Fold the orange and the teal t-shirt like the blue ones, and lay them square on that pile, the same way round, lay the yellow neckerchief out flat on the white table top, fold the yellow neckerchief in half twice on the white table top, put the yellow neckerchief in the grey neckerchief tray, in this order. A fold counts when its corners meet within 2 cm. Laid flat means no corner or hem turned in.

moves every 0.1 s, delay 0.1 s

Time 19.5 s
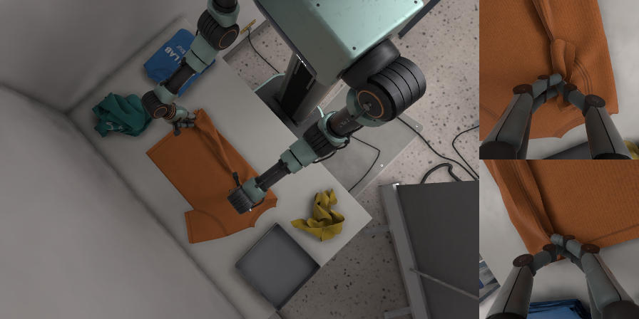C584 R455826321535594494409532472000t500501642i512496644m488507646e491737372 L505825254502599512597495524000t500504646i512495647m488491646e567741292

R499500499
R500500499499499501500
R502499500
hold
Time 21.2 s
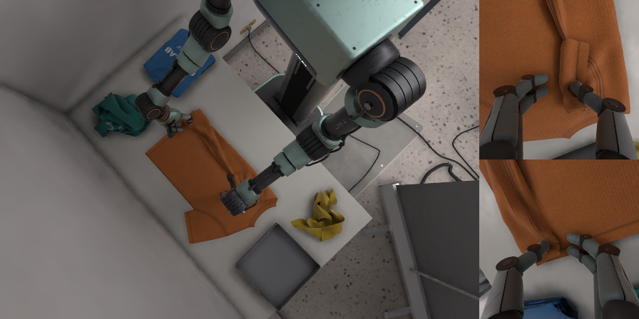C584 R449826319534594493410530470027t500477646i512520647m488520646e485734369 L500825252502599512597495524035t500527645i512475646m488475647e562739289

R498495499 L491496497
R498493499 L491495497
R498492499m500501500 L493493498
R498490498m500499500 L494490498
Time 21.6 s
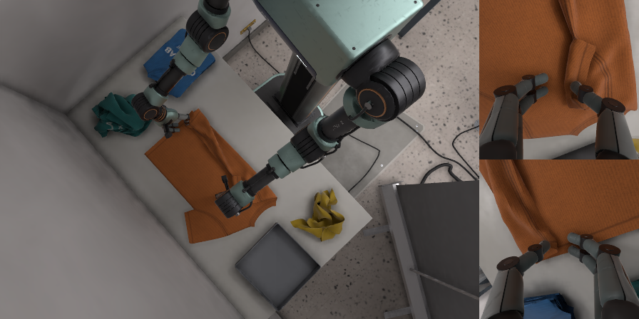C584 R446824318534594493410530470027t500477646i512521647m488522647e484733369 L495824251502599512597495524034t500526645i512475646m488475647e558738287

R499489498 L495489497
R501491498 L498493498
R503496500
hold
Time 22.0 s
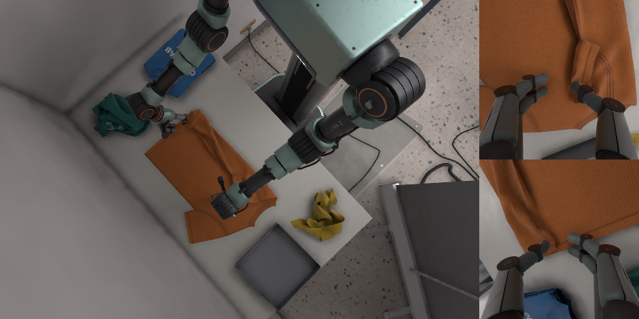C584 R445821317534594493410530470026t500477646i512521647m488521647e484733369 L493820250502599512597495524034t500526645i512475646m488475647e556737287

hold
hold
hold
L503499500
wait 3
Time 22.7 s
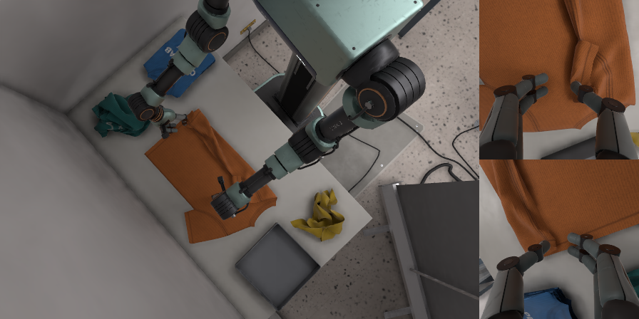C584 R445821317534594493410530470026t500477646i512521647m488521647e484733369 L493820250502599512597495524034t500526645i512475646m488475647e556737287

R501497500499500501500 L501497500499500501500
R500494498499499502500 L501493498498500502500
R498488496497499505500 L500486496497501503500
R496482493495498507500 L498480493495501504500
R493475490493498509500 L494473490493501506500
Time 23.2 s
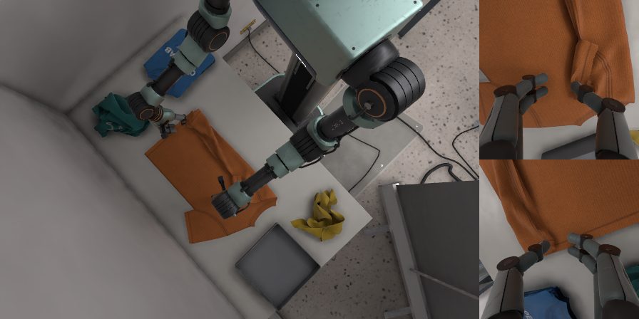C584 R444818316531595491409527468026t500477646i512521647m488521647e486734370 L492817249500600510597498524034t500526645i512475646m488475647e558738288

R489470487493497511500 L491468488492501507500
R486468485493497511500 L487465484492501506500
R484468483494497510500 L485467483493501504500
R483470482497497507500 L481469481497501501500
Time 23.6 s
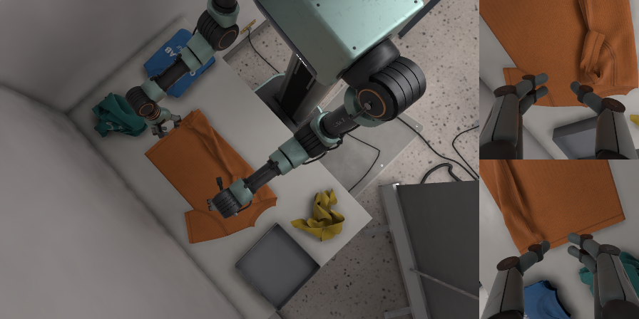C584 R438807311517597483408510463026t500477646i512521647m488521647e491737371 L488805244491600499597509522034t500526645i512475646m488475647e560739291

R482471482500497505500 L478471480499501499500
R482473483502497504500 L476472478500501498500
R482472483502498504500 L475474478501501497500
R483475484502498504500 L476476478501501497500
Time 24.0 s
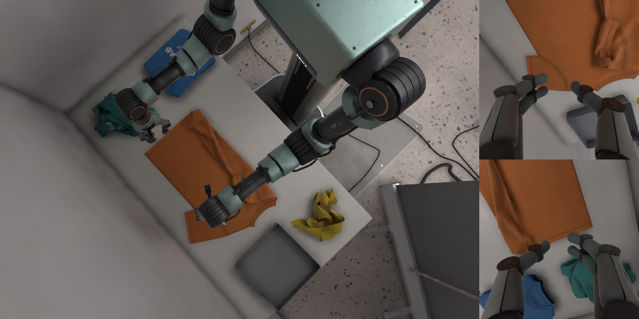C584 R430795304510598482409502459026t500477646i512521647m488521647e488734366 L479792235491600496598509520034t500526645i512475646m488475647e551735285

R483475484502498504500 L475476478501501498500
R483476484501498504500 L475477478501501498500
R483478485501498503500 L475480478500501498500
R485482487501498503500 L478483481500501498500
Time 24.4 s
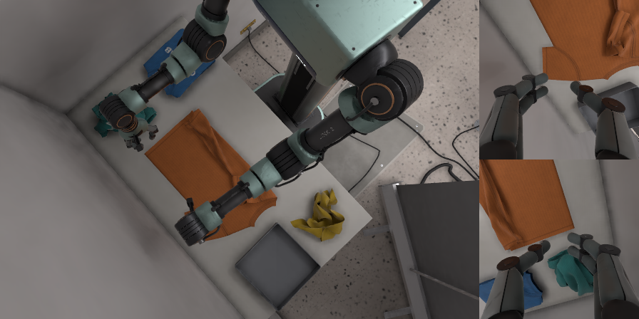C584 R422785297505599484410498457026t500477646i512521647m488521647e482728359 L467783226496600498598505519034t500526645i512475646m488475647e538725274

R488486490501498502500 L483487486
R493490493 L490490491
R497493497 L497493496500500500500
R501497499500500501500 L502496499
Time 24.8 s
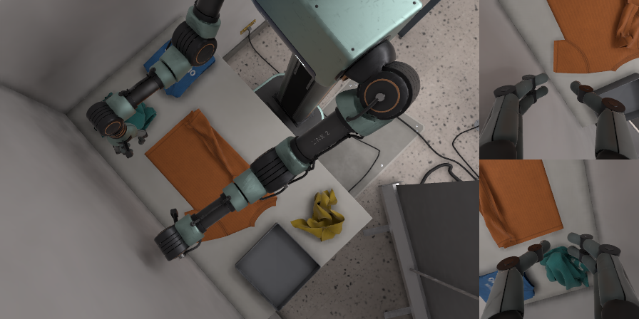C584 R415779292503599485411496455026t500477646i512521647m488521647e476722354 L458777219498600498598502518034t500526645i512475646m488475647e529713266

hold
hold
hold
hold
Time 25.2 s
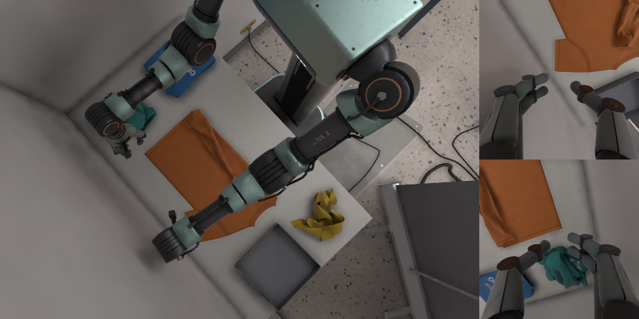C584 R415778292502599485411496455026t500477646i512521647m488521647e476722354 L458776219498600498598502517034t500526645i512475646m488475647e528711266

R503502500e488495499 L504503502e489487496
R503508501e488501499 L504508502e489492496
R503514501e488508499 L504514502e489500496
R503520501e488513499 L504519501e489505496
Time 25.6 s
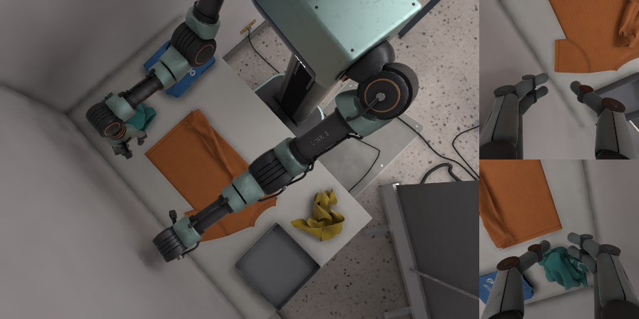C584 R415780292502599485411495455026t500477646i512521647m488521647e476723354 L458779219498600498598502517034t500526645i512475646m488475647e527712266

R502524500e488514499 L504524501e489505495
R502527500e488514499 L504526501e489505495
R502524500e488513499 L504523502e489505496
R503521500e488513499 L504520502e489505496
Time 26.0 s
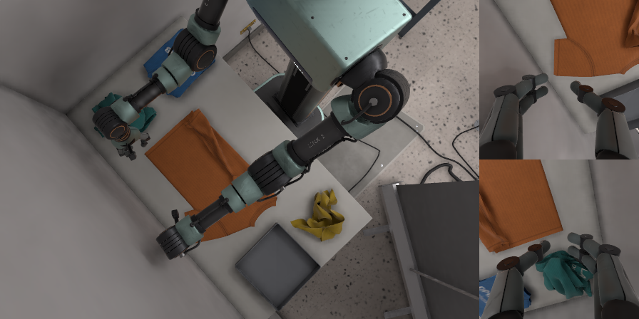C584 R415791292503599485411496455026t500477646i512521647m488521647e476732354 L458789219498600498598502517034t500526645i512475646m488475647e527720265

R503520501e488513499 L504519502e490505496
R503520501e489514499 L505519502e490506496
R503520500e488513499 L505520502e490506496
R503519500e489513498 L504519502e490506496
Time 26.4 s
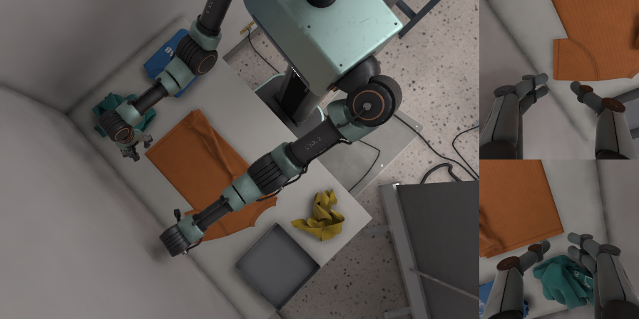C584 R415799292502599485411495455026t500477646i512521647m488521647e476741354 L458798219498600498598502517034t500526645i512475646m488475647e527729265

R503520500e489514498 L504520501e490506496
R502520500e489514499 L504519501e490507496
R502521500e488514499 L505520502e490508496
R502521501e489514499 L505521502e490508496
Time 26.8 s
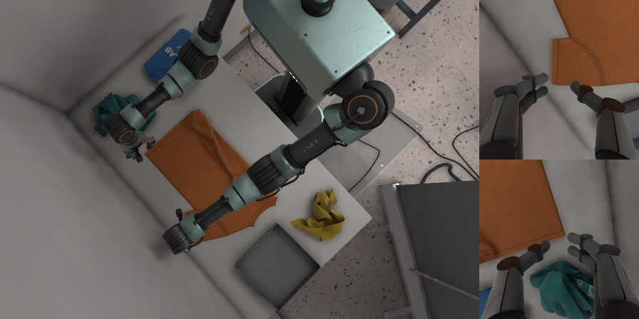C584 R415808292502599485411495455026t500477646i512521647m488521647e476749354 L458807219498600498598502517034t500526645i512475646m488475647e527737265

R503521501e489514499 L504520502e490507496
R503521501e489514499 L504520502e490507496
R503520500e489514499 L504519502e490507496
R502518500e489514499 L504517501e491508496
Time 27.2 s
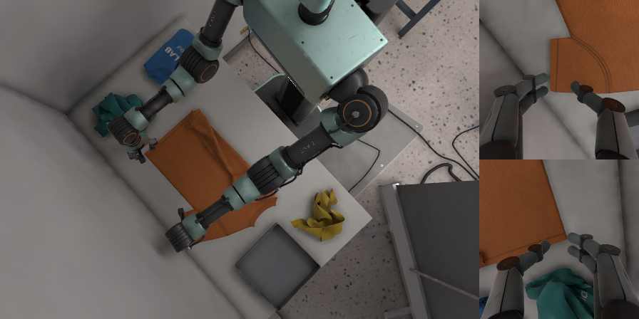C584 R415817292503599485411496455026t500477646i512521647m488521647e475758354 L458815219498600498598502517034t500526645i512475646m488475647e527746265

R502513500e490514498 L504513501e491509497
R502507500e490506499 L504507501e491501497
hold
R503500501 L504499502
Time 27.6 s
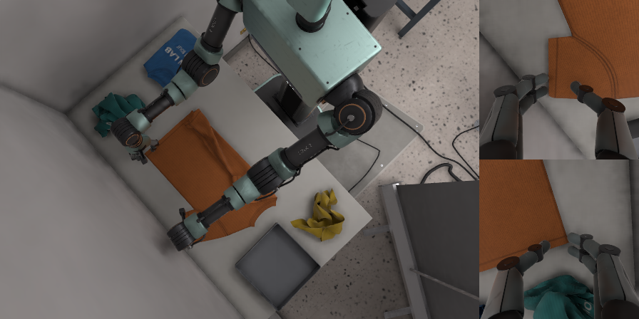C584 R415822292502599485411495455026t500477646i512521647m488521647e475766354 L458820219498600498598502517034t500526645i512475646m488475647e527754265

hold
hold
hold
R502501499500499500500 L503502501
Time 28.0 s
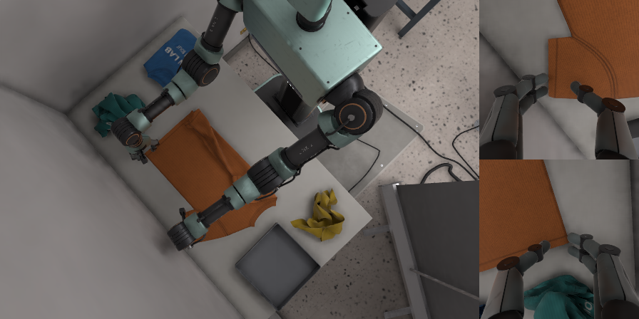C584 R415822292503599485411496455026t500477646i512521647m488521647e475766354 L458820219498600498598502517034t500526645i512475646m488475647e527754266

R503503498500497500500 L503504501
R503506498500496501500 L503507501
R504508497501494501500 L502509501500500499500
R504509496501494500500 L502510502501500499500
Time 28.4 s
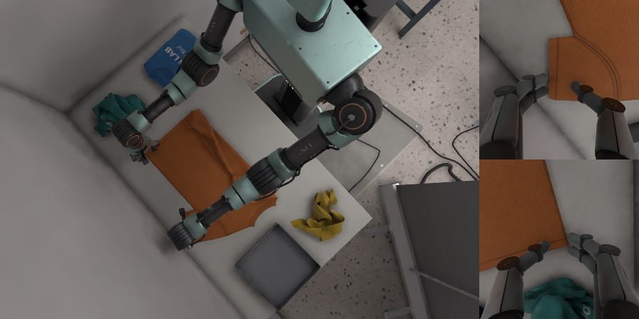C584 R415823291503599485413495451026t500477646i512521647m488521647e475765354 L457823219498600498598502517034t500526645i512475646m488475647e526753265

R503509496500494500500 L504508503501500499500
R503507497500495501500 L507504504
R503504499500497501500 L508500504
R504501499500498500500
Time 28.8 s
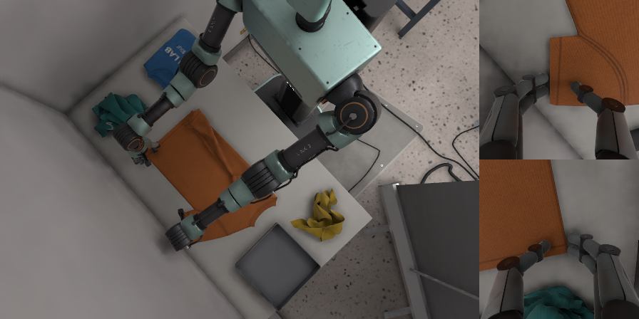C584 R416827289504599487417496445026t500477646i512521647m488521647e474764352 L456826218500600499598500517034t500526645i512475646m488475647e523747263

hold
hold
hold
R502501501 L507498504
R503502501 L508499504
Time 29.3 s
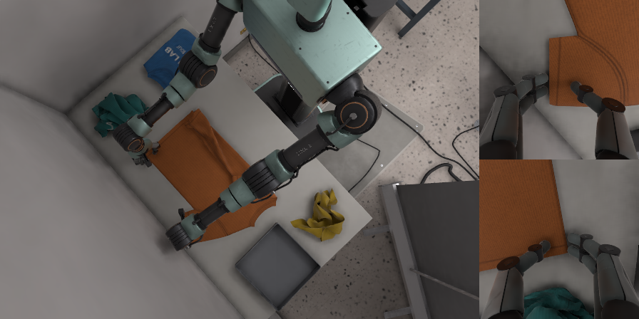C584 R416827289504599487417496444026t500478646i512521647m488521647e474763352 L457826218500600499598500517034t500526645i512475646m488475647e523748263

R503502501 L508500505
hold
hold
hold
R503502501t500505500i500495500m500494500 L507498503500500499500t500496500i500504500m500505500
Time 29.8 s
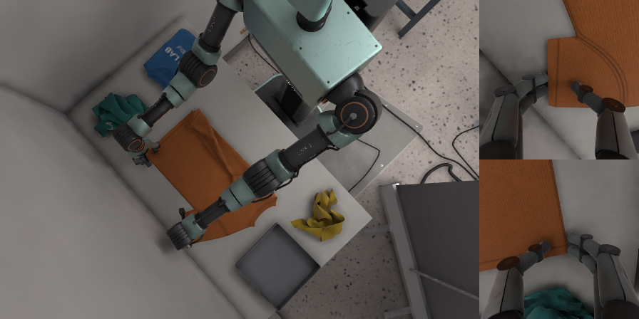C584 R416827289504599486417496444026t500478645i512521647m488521647e473763352 L457827219500600499598500517034t500526645i512475646m488475647e524748263

R504502501 L508498503501500499500
R504502502i500495500m500494500 Li500504501m500505500
R505502502t500504501i500495500m500494500 L509498504t500496501i500504501m500506500
R505503503t500504501i500495500m500494500 L509498504t500496500i500505500m500505500
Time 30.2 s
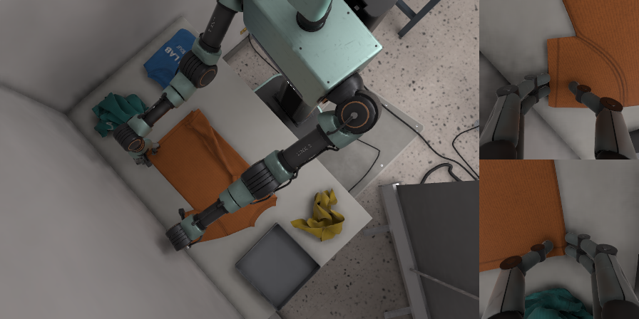C584 R416827289504599486417496444017t500483645i512517647m488516647e474763352 L457827219501600500598499517027t500523645i512479646m488479647e522745262

R505503503t500504500i500495500m500494500 L510499504i500506500m500506500
R505503502t500505500i500495500m500494500 Lt500495500i500506500m500506500
Rt500505500i500495500m500494500 Lt500495500i500506500m500506500
R503503501i500494500m500494500 Li500506500m500506500
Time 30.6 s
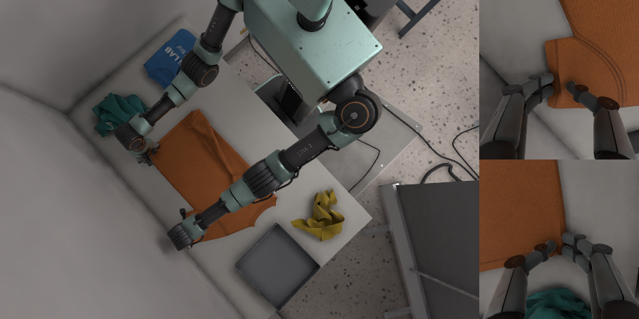C584 R417827290504599486417496444006t500487645i512511647m488510647e475764352 L458827219501600500598499517017t500519645i512484647m488485647e523747263

Rt500505500i500494500m500494500 Lt500495500i500506500m500506500
Rt500505500i500494500m500494500 Lt500495500i500506500m500506500
R504503501500500500500t500505500i500494500m500494500 Lt500495500i500506499m500506499
Rt500503499i500497499m500497499 Lt500495500i500506499m500506499
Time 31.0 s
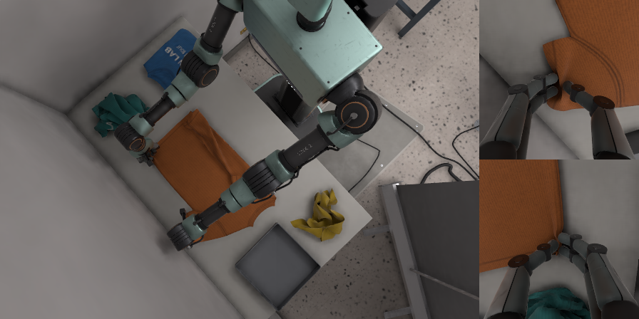C584 R417827289504599486417495444000t500491646i512506647m488506648e475764352 L458827219501600500598499517005t500513646i512491647m488492647e523747262

Rt500515493i500488494m500487494 Lt500495500i500506500m500506500
Rt500526485i500480489m500478488 Lt500495500i500505500m500505500
Rt500531480i500475486m500473485 Lt500494500i500506500
Lt500489495i500509496m500509496
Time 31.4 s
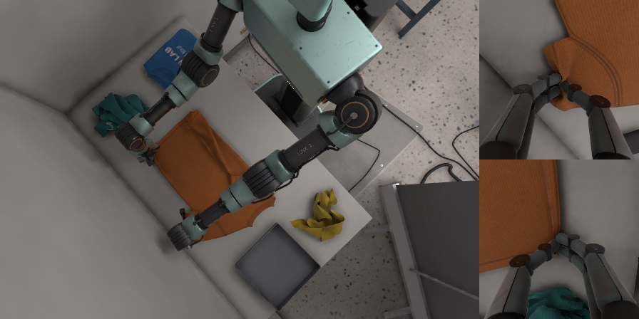C584 R417827290503599486417495444000t500492646i512502646m488505648e475764353 L458827219501600500598499517000t500510647i512495648m488495648e523747262

Ri500485491 Lt500477488i500518491m500518491
Lt500468480i500525485m500526485
Lt500469480i500525485
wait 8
L505498502
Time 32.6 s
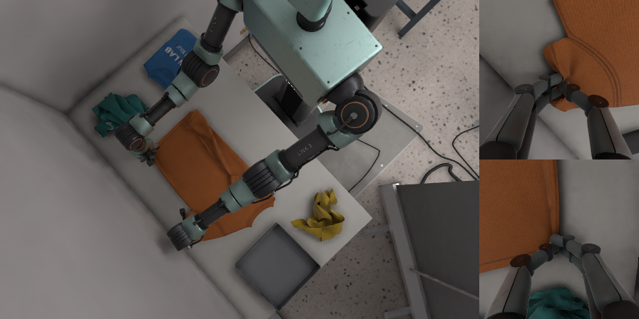C584 R417827289503599486417495444000t500493646i512495643m488505647e475764353 L458827219501600500598499517000t500508646i512497647m488498647e523747263

L504497501499499502500
R503503501 L506496503498499503500
R503501502500499500500m500474486 L510495506499498503500
R504498502499499500500 L509489505499496504500
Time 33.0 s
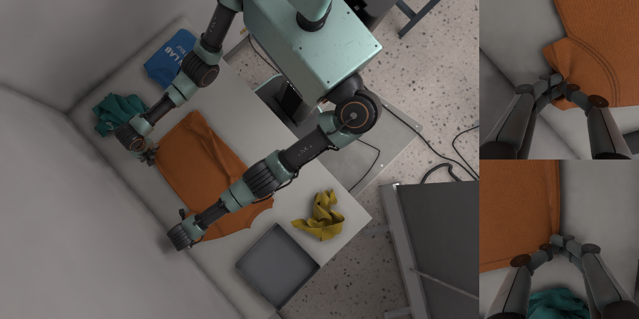C584 R417827289504599486417495444000t500493646i512495643m488505647e475764353 L457827218499600499598501518000t500508646i512497647m488499647e524749263

R504495502498499500500 L507484504499494505500
R504492503497498500500 L508480504499493507500
R505489504496497500500t500524486i500490494m500478489 L509476505499491508500
R506488504496497500500t500518490i500494497m500483492 L512476508500490508500
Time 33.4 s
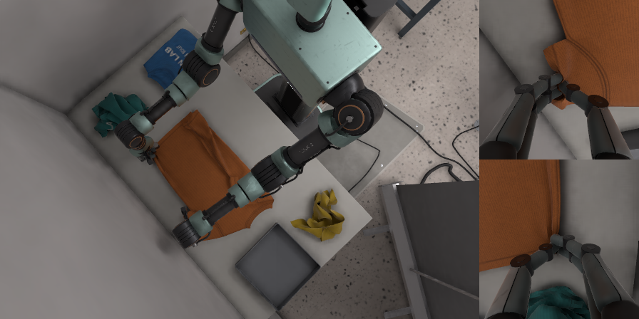C584 R417826290504599484418494443000t500493646i512495643m488505647e476766354 L459821220492600497596508525000t500508646i512497647m488499647e532761268

R507488505496498500500t500515493i500497499m500486494 L514476510500490509500
R507489506496498500500 L517478512500490509500
R508491507497497500500i500497498 L517480513499490508500
R508491507497497500500 L518482514499491507500
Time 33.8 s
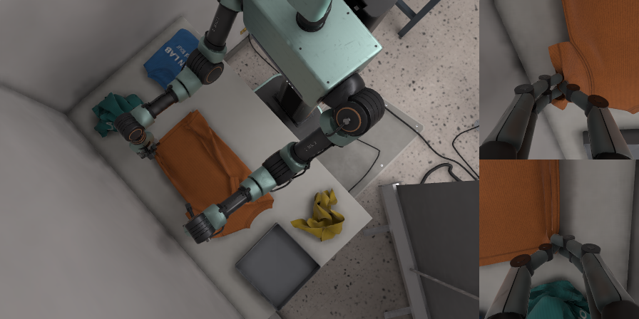C584 R419821292505597478420491441000t500493646i512496644m488506648e479769357 L464811224480598494590521538000t500508646i512497647m488499647e541770273

R510492508497498500500 L519484515500491508500
R510493509496498500500 L521486516500491508500
R511494509497497500500 L521488516500491508500
R509495507497498500500 L519491514500492506500
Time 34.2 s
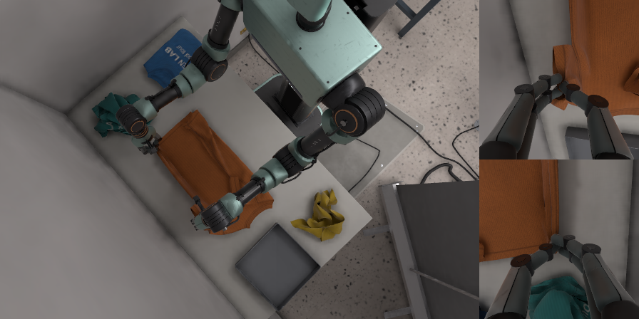C584 R422817295506596473422488439000t500493646i512496644m488506648e482773361 L471804230471595489581531550000t500508646i512497647m488499647e550777280

R507497506498499500500 L516495511500494505500
R506499504499499500500 L511498507500496503500
R505499502499499500500 L507499504500498502500
L504499502500499501500
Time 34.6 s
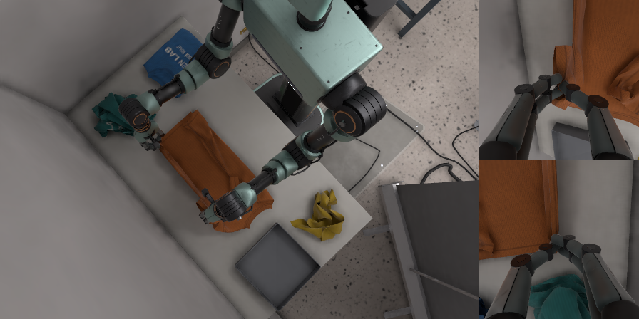C584 R424816298506595470423486437000t500493646i512496644m488506648e484775364 L476801235465593486574537556000t500508646i512497647m488499647e557781286

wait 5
L502501499
hold
hold
L502500499
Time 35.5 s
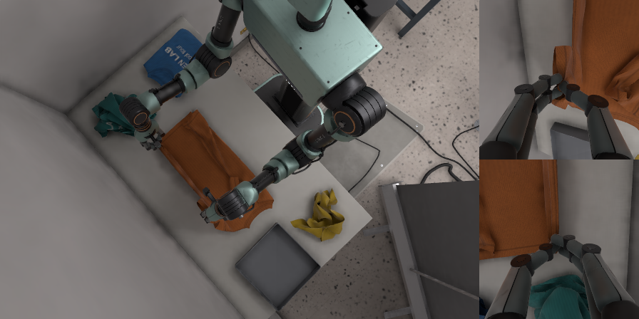C584 R425816298506595470424485437000t500493646i512496644m488506648e485776364 L477800235464592486573537557000t500508646i512497647m488499647e557782287

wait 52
R503499501 L504500501500499501500
R504499502500499500500 L506499503500498502500
R505499504499499500500 L510499507500496503500
R507498506498499501500 L514498510499495504500
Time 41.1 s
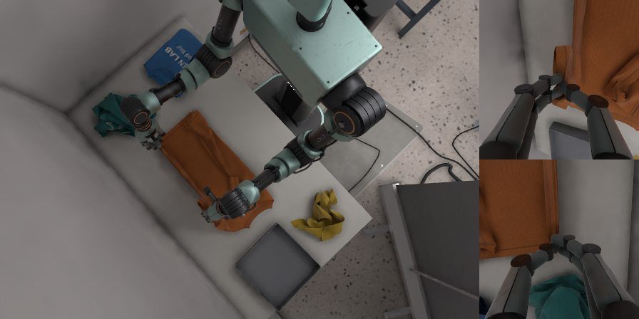C584 R425816299507595470424485437000t500493646i512496644m488506648e485776364 L478800236463592485572539558000t500508646i512497647m488499647e559782287

R510498508497498501500 L519499514500493506500
R512499509496498502500 L523500518501492507500
R512500510495499503500 L525502519503492506500
R513502511495499504500 L525504519503493506500
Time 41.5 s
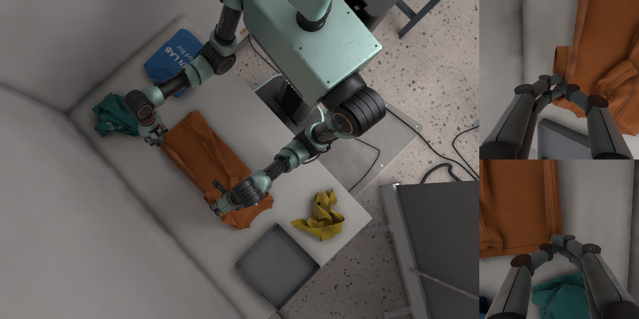C584 R428815302505594465426481436000t500493646i512496644m488506648e488778368 L485799243458589481562544565000t500508646i512497647m488499647e566785295

R513503510495499504500 L524507518503493506500
R513504510495499504500 L523510517504493506500
R512505510494499504500 L522513516504493505500
R511506509494499505500 L522516515504492505500
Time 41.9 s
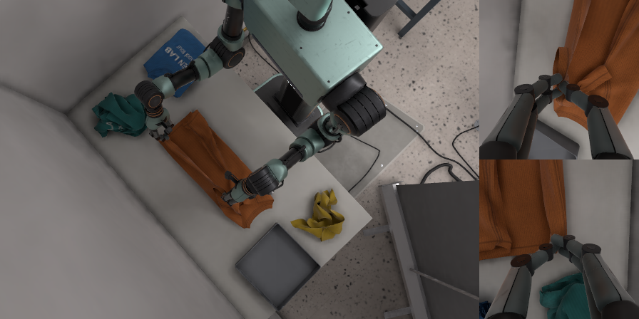C584 R433816306501591458428472437000t500493646i512496643m488506648e496782375 L494802251452586481552545573000t500508646i512497647m488499647e579786305

R510508509495499505500 L521519515504492506500
R510508508495499505500m500485493 L519520513504492506500
R510510507494499504500 L517523511504492506500
R509511506494500505500 L515526510504492507500
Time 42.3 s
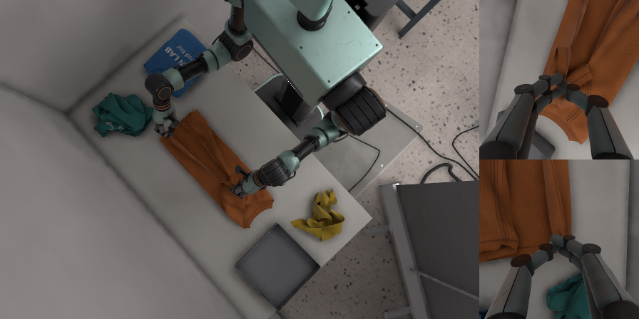C584 R436819310495587451431462439000t500493646i512496643m488506648e503785383 L501809257448583480539544581000t500508646i512497647m488500647e593784314

R507512505494500505500 L512528508504492507500
R506512504494499505500 L510528506503492506500
R505512503495499504500 L508525504503493505500
R504509502496500503500 L505520502503495504500
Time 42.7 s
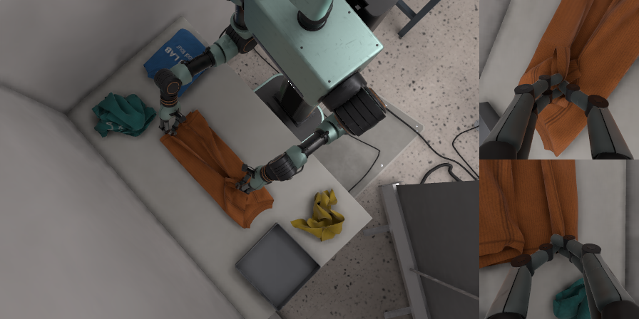C584 R438824312490582444434453442000t500493646i512496643m488506648e509786390 L505820260443579478526543587000t500507646i512497647m488500647e603781320

R503507500497500502500 L503514500502497503500
R502504499498500502500 L502509499501498502500
L502505499
hold
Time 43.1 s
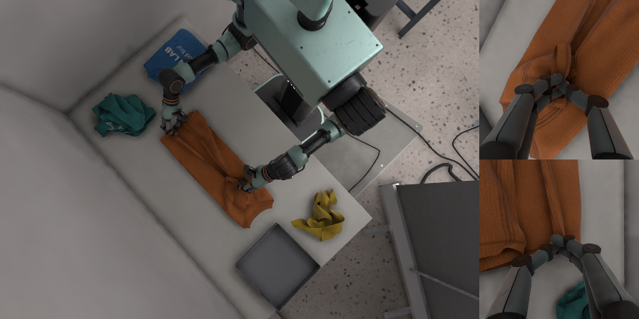C584 R439826312488580441435448444000t500494646i512496643m488506648e512786393 L506825261441578478521541589000t500507646i512497647m488500647e606779321

hold
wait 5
R503500500t500511494i500500499m500488495 L503501501t500475484i500520488m500518489
R503500501t500497498i500514503m500503498 L503501502t500493494i500502496m500499497
R504500502t500482500i500528504m500519499 L504501503t500516499i500480499m500481500
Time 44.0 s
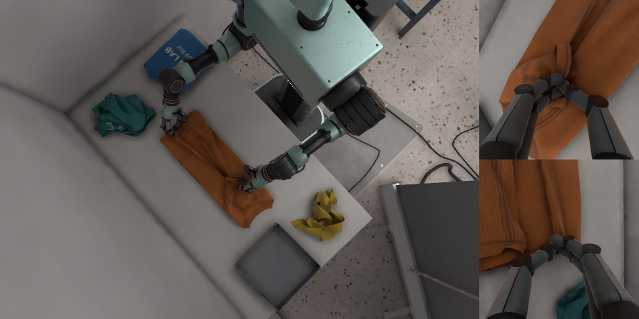C584 R439826312488580441435448444000t500494646i512496643m488506648e512786394 L506825261441578478521541589000t500507646i512497647m488500647e606779321

R504499503t500479500i500533504m500524499 L504500503t500524500i500478500m500475500
R504498503t500475500i500527502m500523499 L504499503t500527501i500472500m500473500
R504499503t500482500m500513500 L504499503t500516501i500483501m500481501
R504499503t500485501m500505500 L504500504t500509500i500492500m500490500
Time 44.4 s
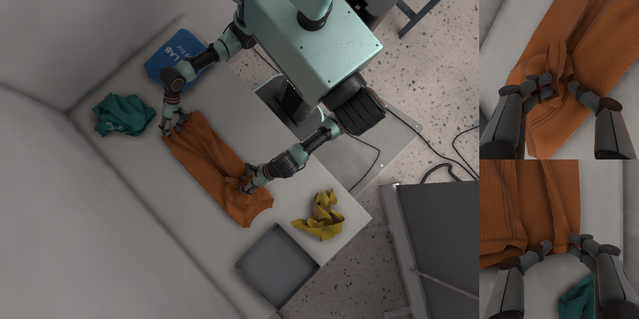C584 R439825313487579441435448444030t500478645i512525647m488525647e513786395 L506825262441578478521541589031t500526645i512477646m488479646e606779324

R504499504t500487501i500502500 L504499504
R504498504t500489501 L504497503m500499500
R504496503 L504495503
R504493503t500493501 L505493503t500498500i500502500m500502500
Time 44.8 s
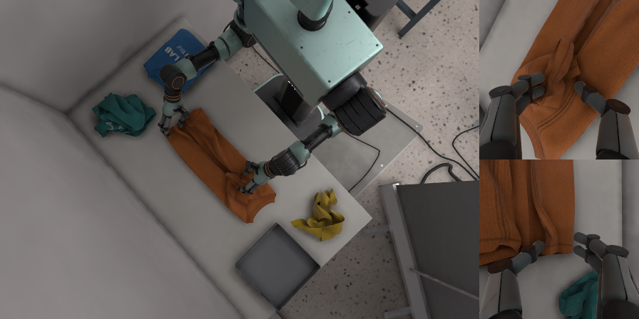C584 R440824315488580441435448444046t500467644i512530647m488531647e513786396 L507824264441578478521541589047t500533645i512469646m488469646e607778326

R504491502t500496501 L505491503t500491499i500506499m500506499
R504488502t500502501 L504489503t500485497i500511498m500510498
R504486502t500506500 L504488503t500500501i500499500m500499500
R504488502501500499500t500507500 L504490500499502499500
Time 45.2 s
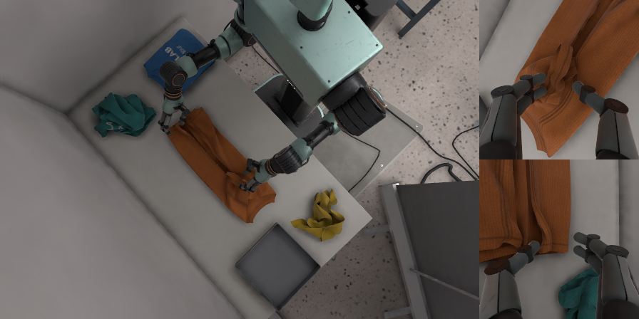C584 R441820316488580441435448444053t500461646i512530647m488531647e514786397 L508820266441578478521541589036t500527644i512474646m488474646e607777329

R504492502502500498500 L504492497499504496500t500508502
R504492501504500497500t500503500 L503493493499506494500
R505490502505501496500 L502491491499509492500
R506488502505501496500 L503490491499510491500
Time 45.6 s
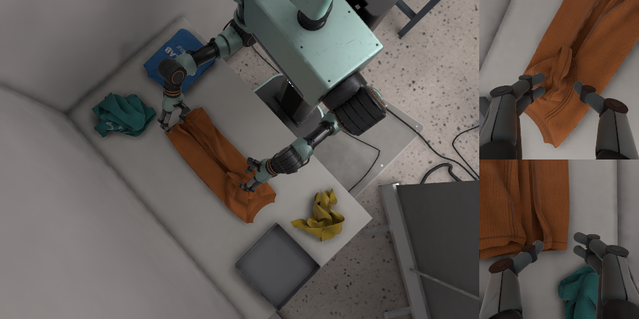C584 R442816317490582443434452443046t500467646i512530647m488531647e513786396 L509816265444580480527541587044t500531646i512471646m488470646e606778326

R506489503505501496500 L503490491499510491500
R506489503505501495500 L503490492498510491500
R506489503505502495500 L503490492498510491500
R506489503505502496500 L503490491499510490500
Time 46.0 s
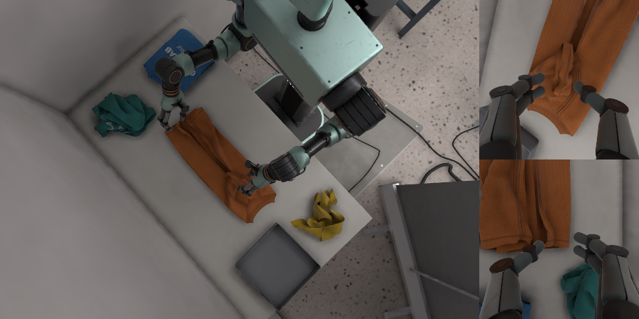C584 R444811319494586449430460441045t500468646i512530647m488531647e511786392 L510812262452587486544538581045t500532646i512470646m488470646e602782316

R506489503505501496500 L503490491499510491500
R505491502504501496500 L503492492499508493500
R504493501 L503495494499505495500
R503496500501500499500 L503497497499503497500
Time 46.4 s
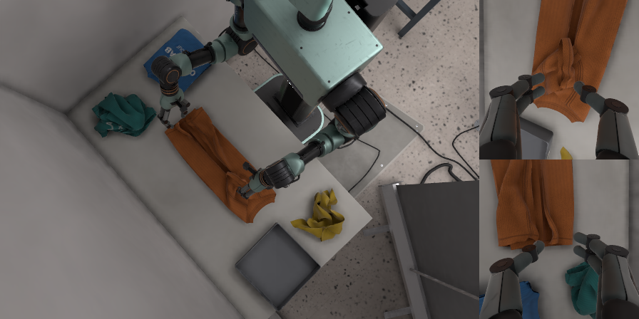C584 R445807320498589455426468440045t500468646i512530647m488531647e509786388 L510808260461592490559533573045t500532646i512470646m488470646e596785307

R503499500
hold
hold
hold
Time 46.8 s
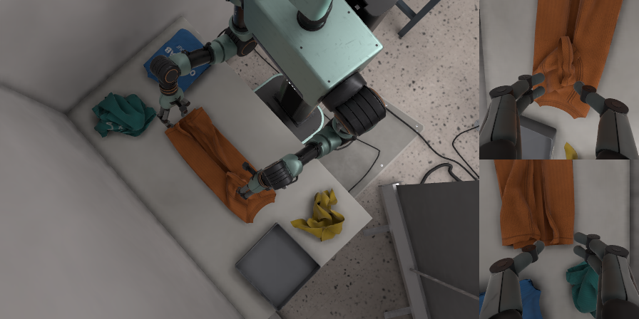C584 R445806321499590456426470440045t500468646i512530647m488531647e508786388 L510807259464593490562532571045t500532646i512470646m488470646e594785306

hold
L503502498
L503502497
hold
L502501498
hold
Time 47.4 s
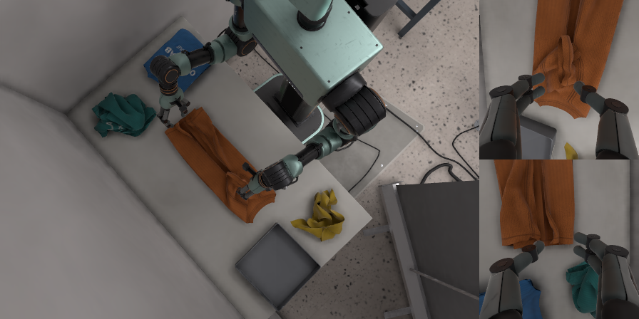C584 R445806321499590456426470440045t500468646i512530647m488531647e508786388 L510807259464593490562532571045t500532646i512470646m488470646e594785305

hold
R502498499 L503499499
R502493499e489493504 L503493498e485495505
R502485499e489484504 L503486498e485486505
